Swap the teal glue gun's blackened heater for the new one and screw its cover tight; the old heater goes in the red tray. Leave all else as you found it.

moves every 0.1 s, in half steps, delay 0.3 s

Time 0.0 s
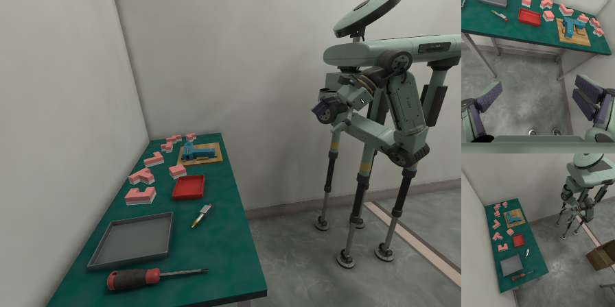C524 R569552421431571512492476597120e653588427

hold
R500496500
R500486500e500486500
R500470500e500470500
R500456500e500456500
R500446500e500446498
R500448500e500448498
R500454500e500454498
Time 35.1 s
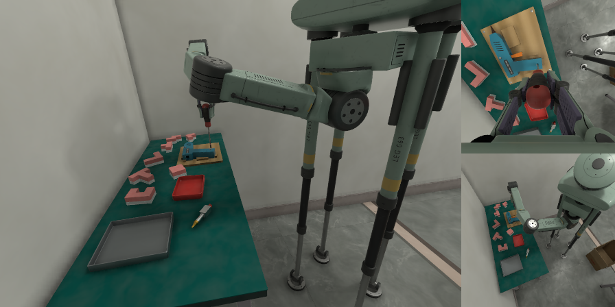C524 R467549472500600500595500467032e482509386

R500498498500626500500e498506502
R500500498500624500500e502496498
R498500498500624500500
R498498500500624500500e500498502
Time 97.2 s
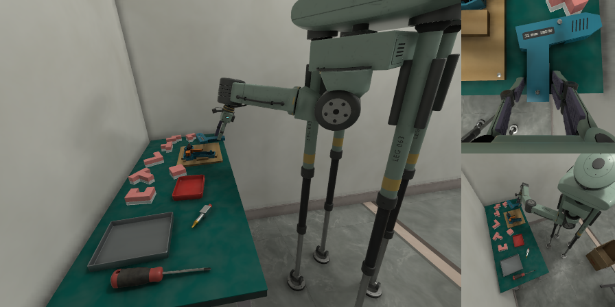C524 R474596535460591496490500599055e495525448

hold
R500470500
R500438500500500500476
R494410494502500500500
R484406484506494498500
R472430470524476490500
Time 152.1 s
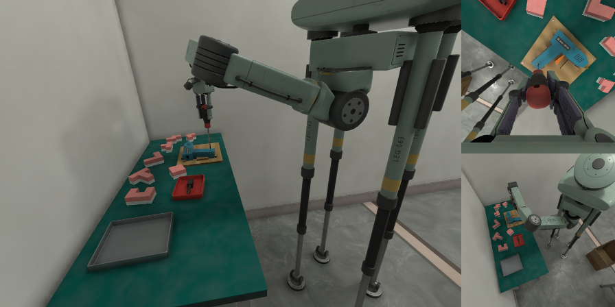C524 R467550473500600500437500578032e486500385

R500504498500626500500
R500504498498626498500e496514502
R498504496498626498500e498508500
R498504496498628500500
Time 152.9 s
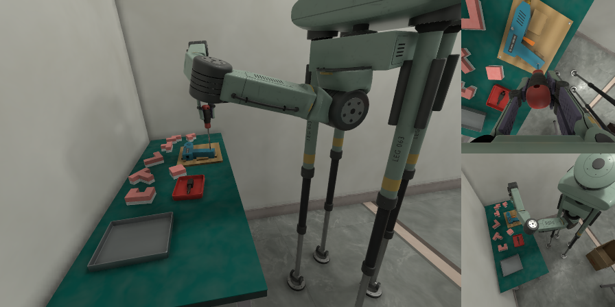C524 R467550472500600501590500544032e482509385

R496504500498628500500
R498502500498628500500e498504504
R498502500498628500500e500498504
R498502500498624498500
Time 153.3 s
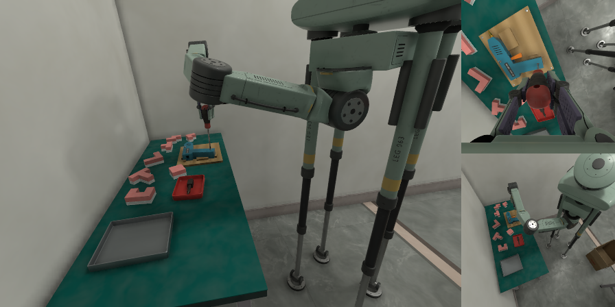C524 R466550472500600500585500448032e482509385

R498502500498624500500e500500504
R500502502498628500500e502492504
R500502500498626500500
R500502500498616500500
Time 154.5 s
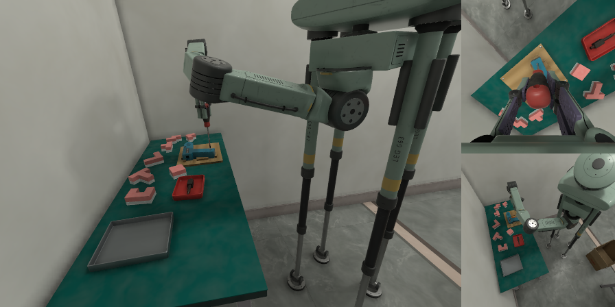C524 R466548472500600499457500410032e482508386

R502500498500376500500
R502500500500378500500
R502498500500374500500e508484498
R502498500500372500500e502498498
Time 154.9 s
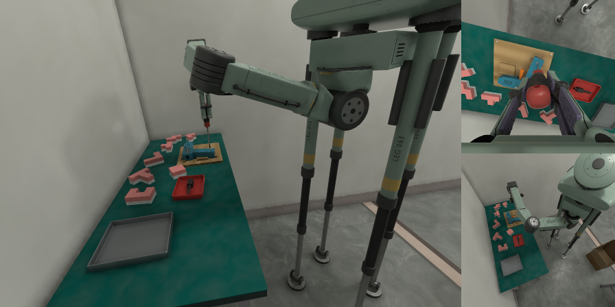C524 R466548472500600500553500415032e485501384

R502500500500376500500e498504500
R502500500500374500500e498502500
R502500502500374500500e502494500
R502500502500374500500e500502502
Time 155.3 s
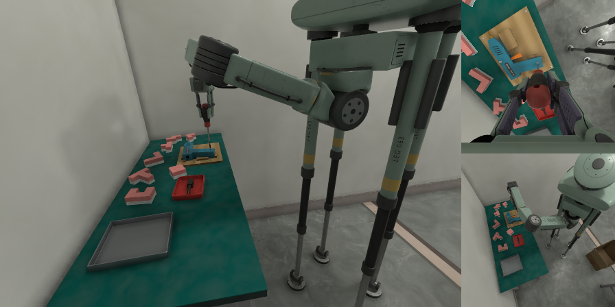C524 R466548472500600500597500477032e486499384

R502498502500374500500e500500502
R500500502500374500500e498504502
R500498502500376502500e502494502
R500500502500376500500e502494502
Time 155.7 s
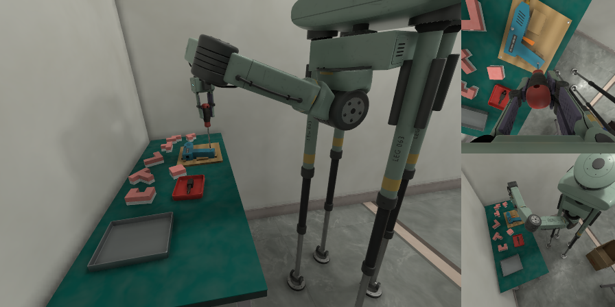C524 R467548472500600500579500562032e486499384

R500500502500374500500e498502504
R498500502500374500500e498504504
R498500502500374500500e500500504
R498498500500382500500e500500500
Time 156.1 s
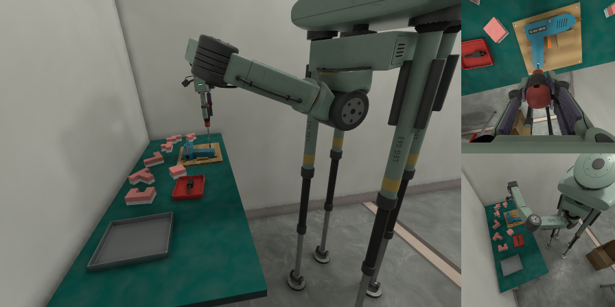C524 R467548472500600500501500600032e486498385

R500498500500422500500
R500500500
hold
R500500500500500500500
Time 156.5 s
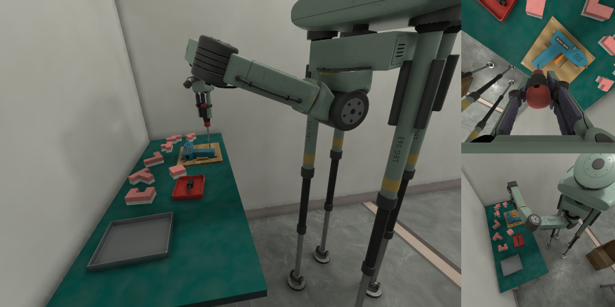C524 R466548473500600500424500565032e486499385

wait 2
R500508500
R502514500500508500500
R502512500500550500500
R502506498500594500500e486534502
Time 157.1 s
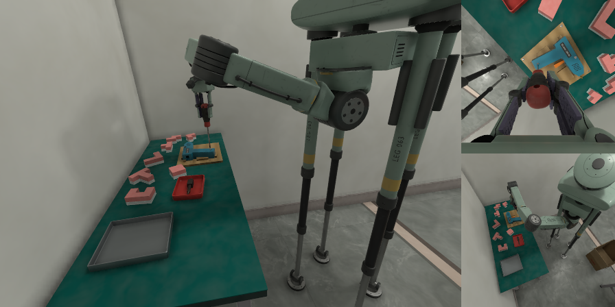C524 R466548473500600500416500553032e486499385

R500504498500620500500
R500504498500628498500
R500504498500628498500
R502504498498628500500
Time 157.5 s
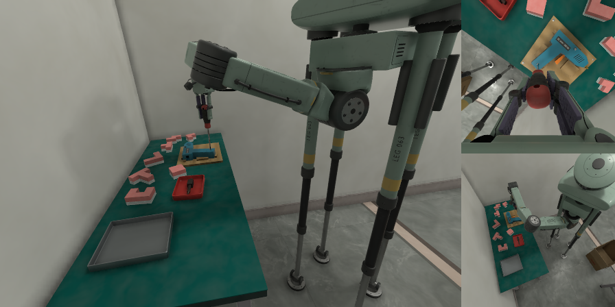C524 R467550473500600500437500578032e485502385

R500504498498628500500e496512500
R500504496500628498500e498506500
R498504496500626498500
R498504498498626500500e500500502
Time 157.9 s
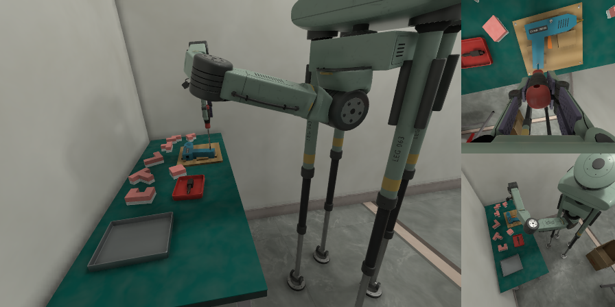C524 R467550472500600500521500598032e482508385

R498504498498628500500e500498502
R498504498498628500500e500500500
R498504498498626500500e502494500
R498504498498626500500
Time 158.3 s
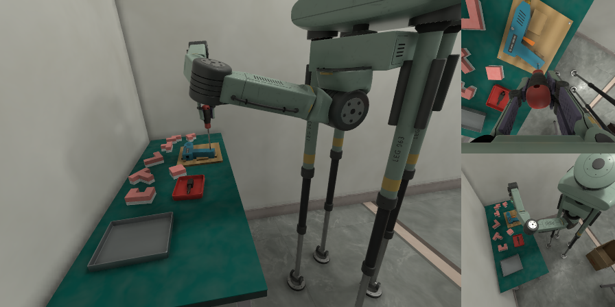C524 R467550472500600501590500544032e482509385

R498502500498624500500e500500502
R498502500498626500500e502492502
R498502500498626500500
R498502500498626500500e500500502
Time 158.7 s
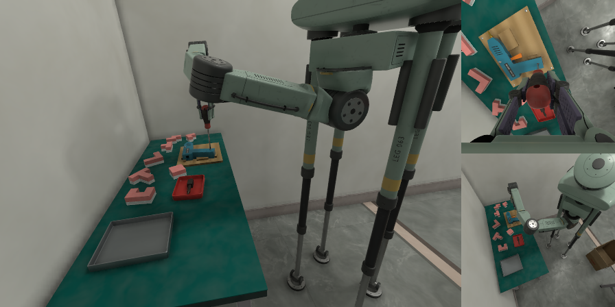C524 R466550472500600501590501457032e482509384

R498502502498624500500e500496506
R498502502498624500500
R500502502498624500500e500498504
R500502500498618500500e502494502
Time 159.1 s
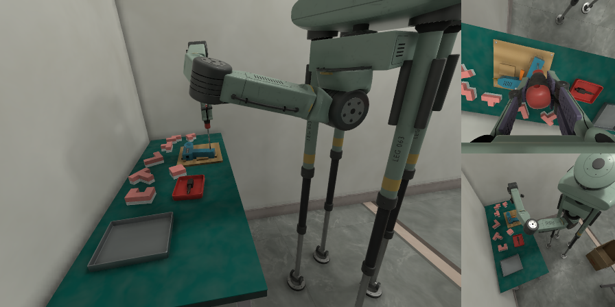C524 R466550472500600501522501402032e482509385

R500494500500576500500
R500488500498520500500
R500488498498456500500
R500494498498404500500
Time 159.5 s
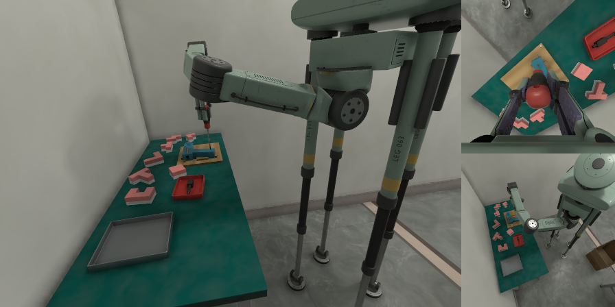C524 R466550472500600500433500426032e482509385

R500498498500380500500
R500500498500376500500e508480494
R500500498500376502500
R500500498500376502500
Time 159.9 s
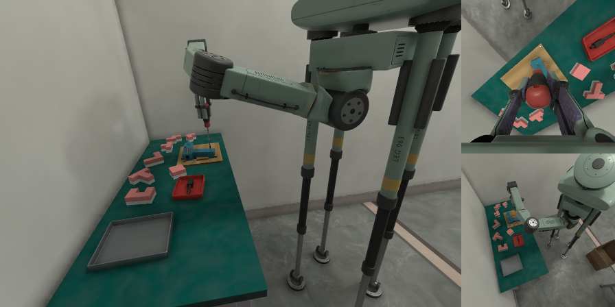C524 R466548472500600499457500410032e483506386

R502498500502378500500
R502498498500378500500e504494496
R502500498500374500500e500500498
R502500500500374500500e496510500
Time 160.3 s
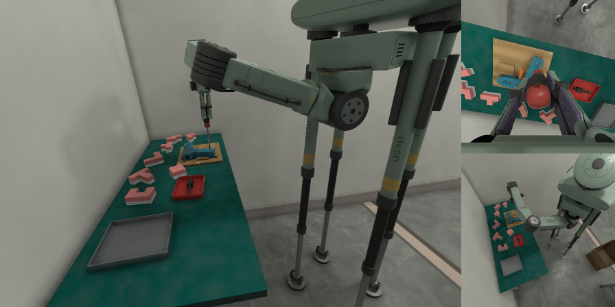C524 R466549472500600499544500410032e485500385

R502498500500374500500
R502500502500374500500e498504500
R502500502500376502500e500498500
R502500502500374500500e498502502
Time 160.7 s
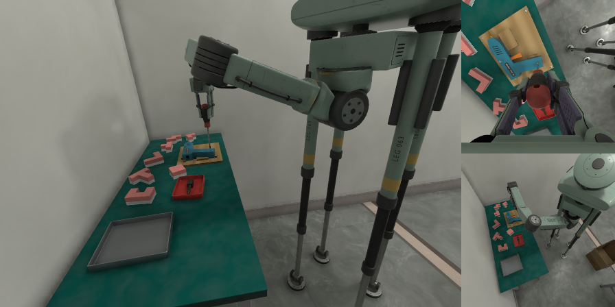C524 R466548471500600500597500477032e486499384

R502498500500374500500e500500502
R500498502500376500500e498504502
R500500502500374500500e500500502
R500500502500376500500e502494504
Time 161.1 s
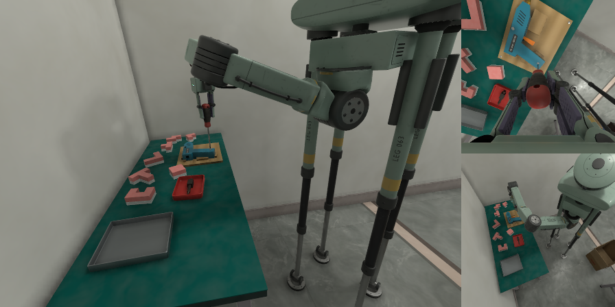C524 R467549472500600500578500563032e486499384

R500500502500374500500e504492502
R498500502500376500500e498504504
R498500502500376500500
R498500502500382500500e496506502
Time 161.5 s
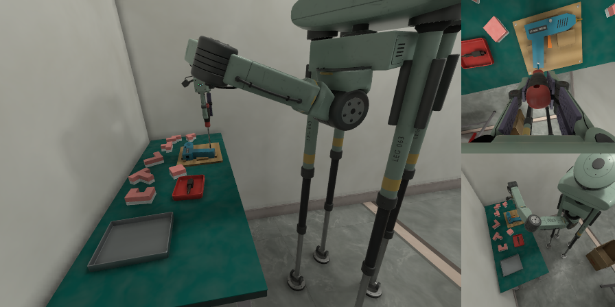C524 R467549472500600500500500600032e486499385

R500498500500426500500e494512502
R500500500500468500500
R500500500
hold
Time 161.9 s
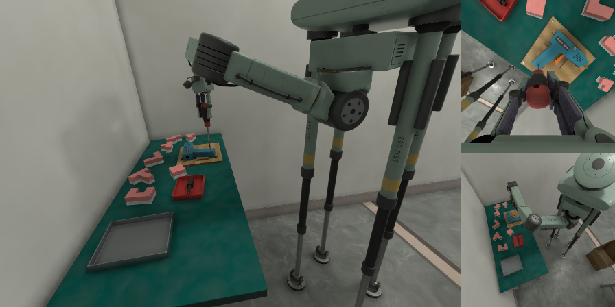C524 R466548473500600500419500559032e486500385

R500502500
R500508500
R500514500500508500500
R500512500500550500500
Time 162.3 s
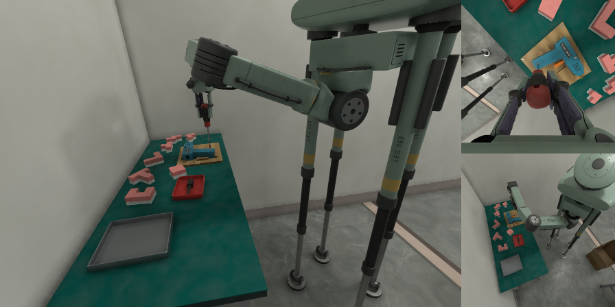C524 R466548473500600500415500553032e486500385

R500506498500594500500
R500504498500620498500e486538502
R502504498500626500500
R502504498498628500500
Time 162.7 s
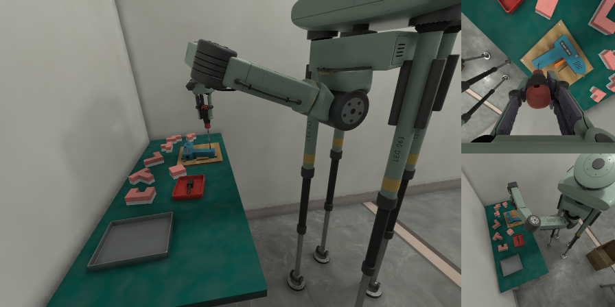C524 R466550473500600500423500564032e485501385

R500504496498628500500
R498504496498626498500e498506498
R498504496500628498500
R500504496498628498500e500502500
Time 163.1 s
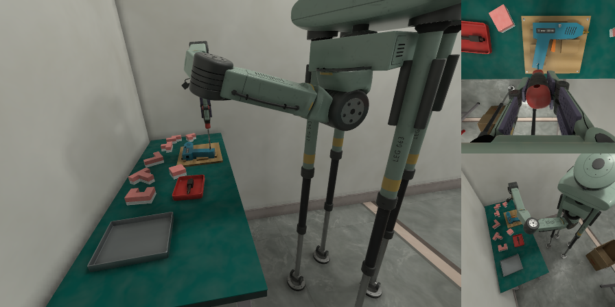C524 R467550472499600500500500600032e483508385

R500504498498624500500e502496500
R498504498498624500500
R498504498498626500500e500500500
R496504498498628498500e500498502
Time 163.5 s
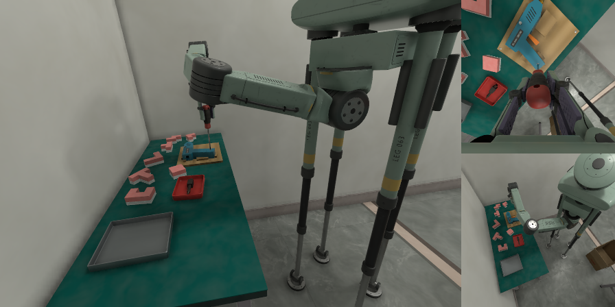C524 R467550472500600501578500562032e482509385

R496504498498628498500
R498502498498626500500e500498502
R498502500498626500500e502494500
R498502500498626500500
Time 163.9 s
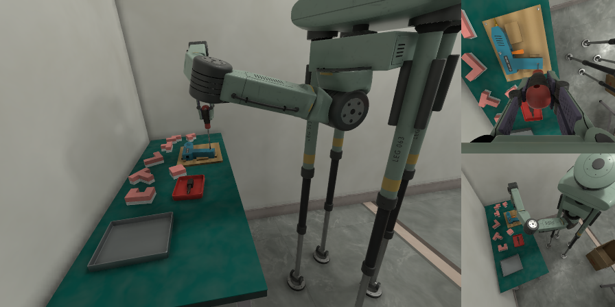C524 R466550472500600500598500478032e482509385

R498502500498626500500e500498504
R498502500498624500500e502494502
R500502500498626500500
R500502502498628500500e500498504
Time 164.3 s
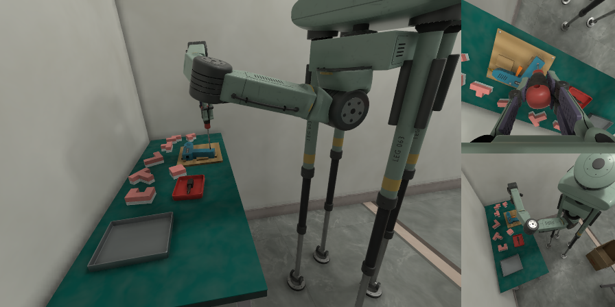C524 R466550472500600500543500410032e482510385

R500502502498616500500
R500494500498574500500e502492504
R500488500498524500500
R498488498498456500500
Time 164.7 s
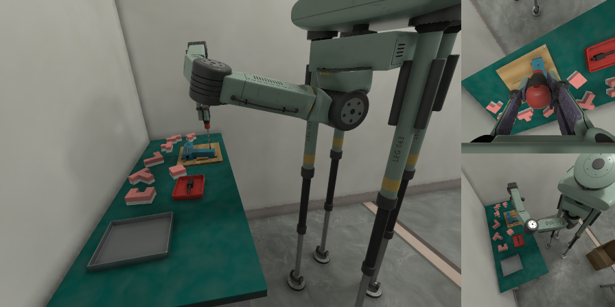C524 R466550472500600501447501415032e482509385

R500494500500404500500
R500498498500380502500
R500500496500374500500e506484494
R502498498502376500500
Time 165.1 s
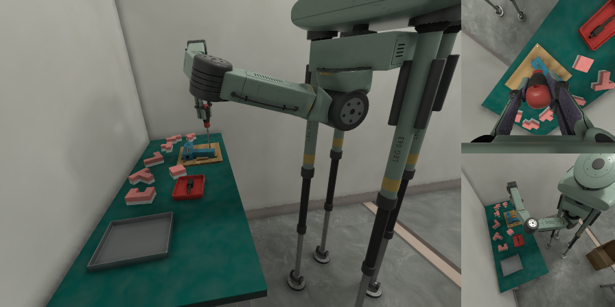C524 R466549472500600499439500421032e483507386

R502500498500376500500
R502500498500376500500
R502500500500376500500e504490498
R502500500500376500500e502496498
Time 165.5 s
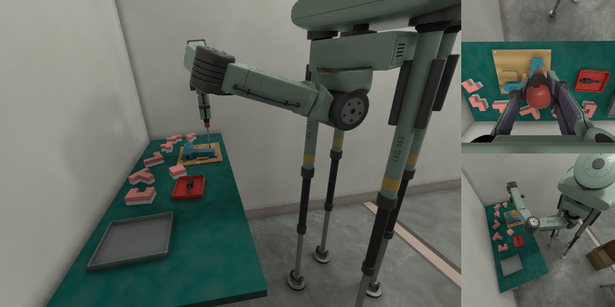C524 R466549472500600500522500402032e484503385

R502498500500374500500e500502500
R502498500500376500500e500500500
R502498500500374500500e502496500
R502500500500376500500e500498502
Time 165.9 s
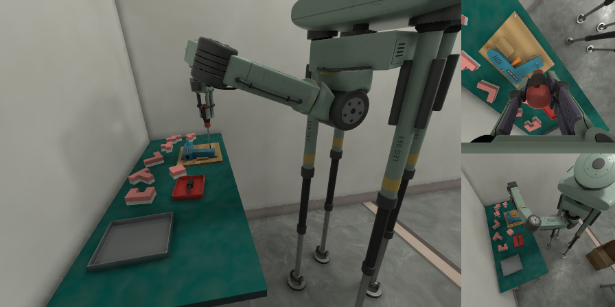C524 R466549472500600500594500466032e486499384

R502500502500376500500e500500502
R500500502500372500500e498502504
R500500502498374500500e502494504
R500500502498374500500e498504504
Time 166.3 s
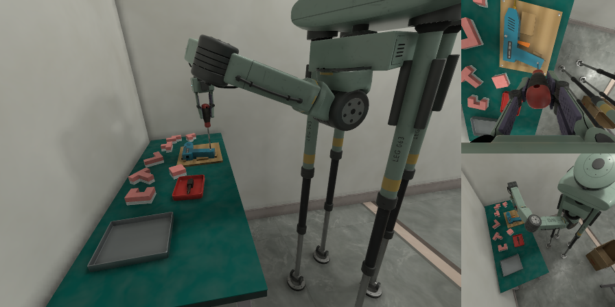C524 R467549472500600500591500542032e486499384

R500498502500374502500e500498502
R500500502500374502500e502496500
R500498502500376500500e498504502
R498500502500374500500e498504502
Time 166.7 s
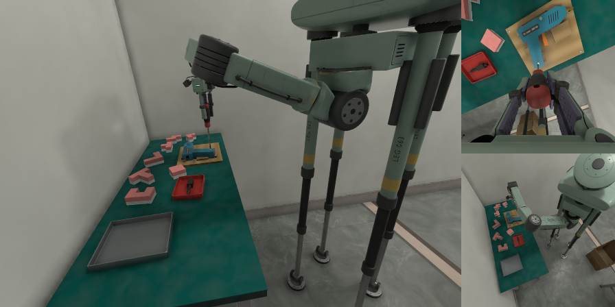C524 R467549472500600500511500599032e486499385

R498500502500384500500
R500500502500424500500
R500498500
hold
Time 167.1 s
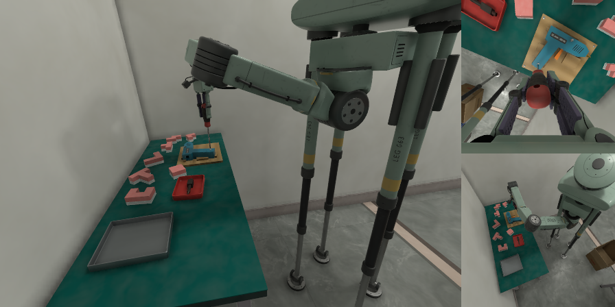C524 R466549472500600500430500571032e486498385

R500500500500500500500
hold
hold
R500508500
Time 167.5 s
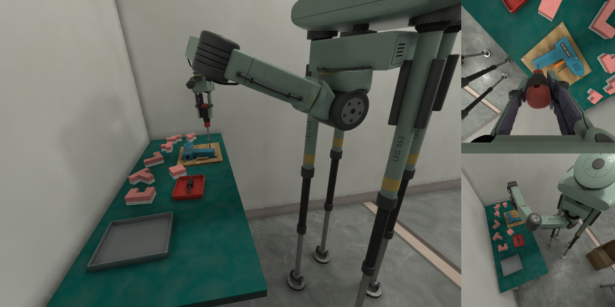C524 R466549472500600500416500554032e487497385

R500514500500506500500
R500512500500544500500
R502504498500588500500
R502504498500610498500
R500504498500612498500
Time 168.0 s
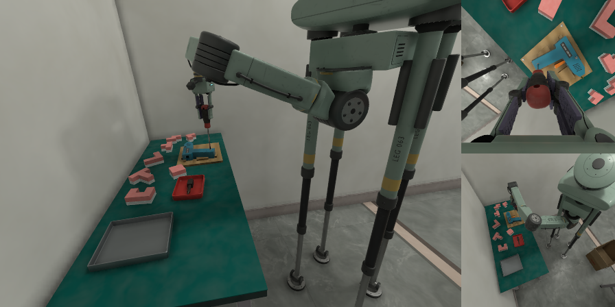C524 R466550473500600500416500555032e487497385

R500504498500614498500e486538502
R500504498500614498500
R500504498500600500500
R500504498500584500500
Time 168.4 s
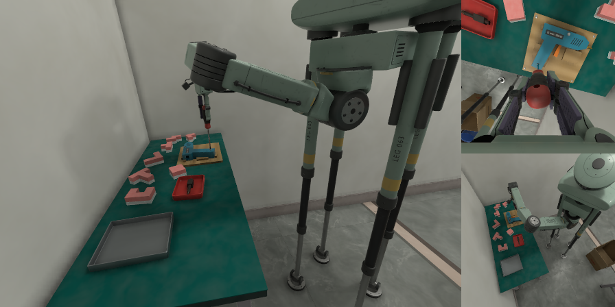C524 R467550472500600500471500596032e484503385

R500504498500578498500
R500504498498576498500
R500504498498576500500e502494498
R500504498498574500500
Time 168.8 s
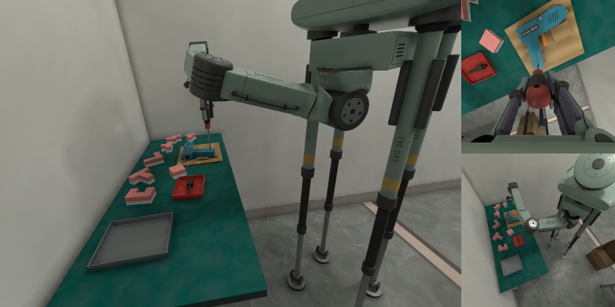C524 R467550472500600500540500592032e483508385

R498504498500574498500
R498504498498574498500
R498504498498576500500e500500500
R500504498498574500500e504486500
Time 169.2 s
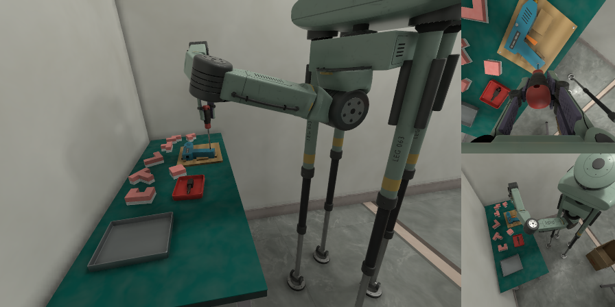C524 R467550472500600500581500558032e482508385

R498504498500574500500
R498504500498576500500
R498504500498576500500
R498504500498576500500e500498502
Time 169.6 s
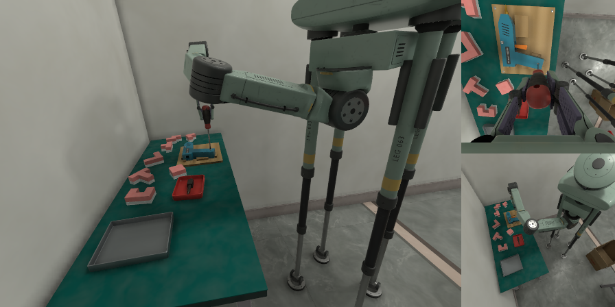C524 R467550472500600500600500510032e482509385

R498504498500574498500e504488496
R498504498500572500500
R500504500498556500500
R500504500498538500500
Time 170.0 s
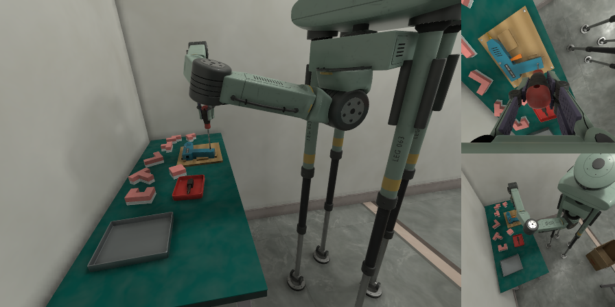C524 R466550472500600500588500452032e482509385

R500504500498528500500
R500504500498526498500
R500504500498524498500
R500504500498528498500
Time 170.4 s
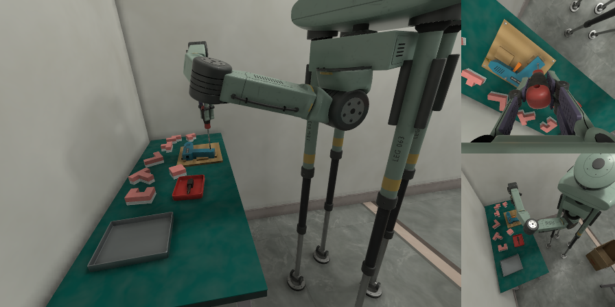C524 R466550472500600500566501424032e482510385

R500504498500544500500e502492498
R500504498500562500500e506482496
R498504500498572498500
R498504502498572500500
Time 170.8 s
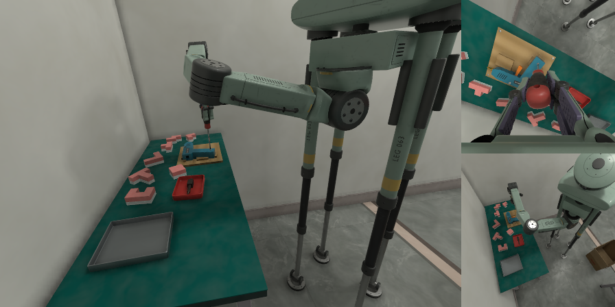C524 R466550472500600500553500415032e482510385

R500504500498556500500
R500504500500538500500
R500504500498528500500
R500504500498526500500e500498502
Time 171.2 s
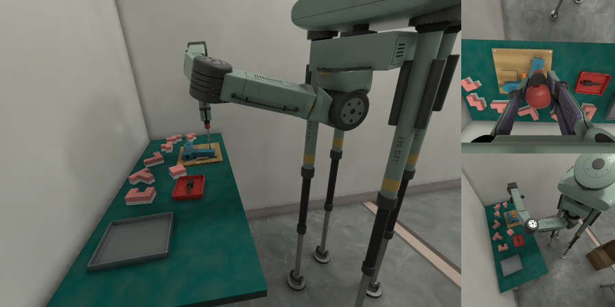C524 R466550472500600500508500400032e482509385

R500504500498526500500e504486498
R498504498500528500500e506482496
R498504500498544500500
R498504500498558500500
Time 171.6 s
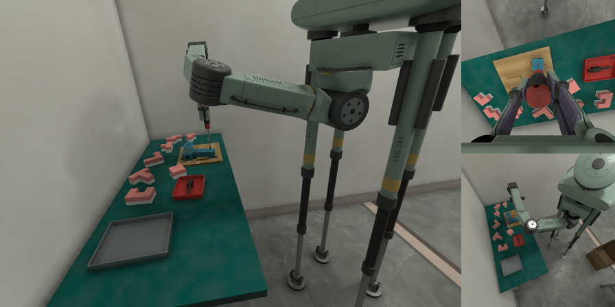C524 R466550472500600500483500401032e482509385

R500502500498554500500
R500504500498538500500
R500502500498528500500
R500502500500526500500
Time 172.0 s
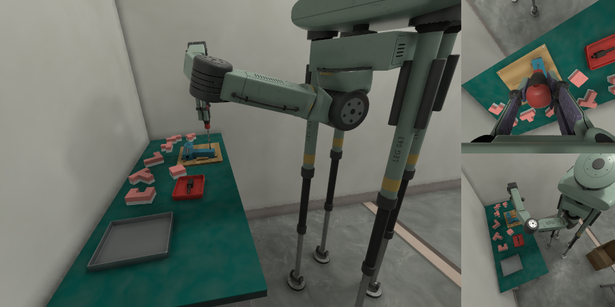C524 R466550472500600500457500409032e482509385

R500502500500526500500
R500502500500522500500
R500496500500514500500
R500500500500500500500
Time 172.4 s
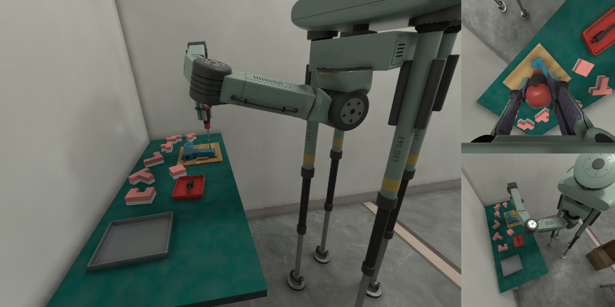C524 R466550472500600500436500424032e482511386

hold
hold
hold
hold
